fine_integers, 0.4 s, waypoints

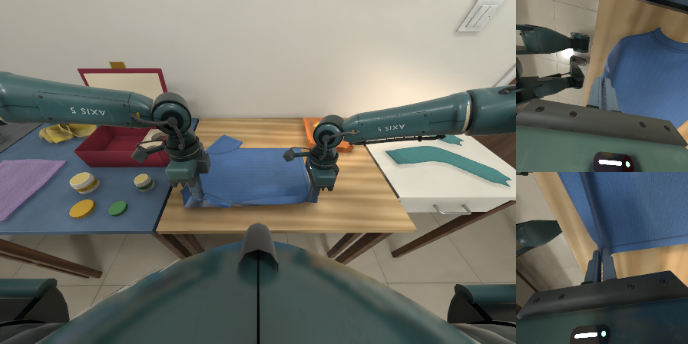R 396 -164 848, -18 -1 -98, 98 -1 -18, 5. L 362 156 915, -16 0 -99, 99 0 -16, 4. Base. Head 0 49. Camera 107 0 1286, 66 0 -75, 0 -100 0
39592,-16399,84809,-21412,-21155,2080,475,36165,15649,91459,-21350,-21441,1688,422,0,0,0,10,8511

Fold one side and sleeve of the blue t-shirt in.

41456,-16447,85011,-20987,-20731,2838,620,42048,15561,92122,-21078,-21142,2387,660,0,-2,0,9,8509
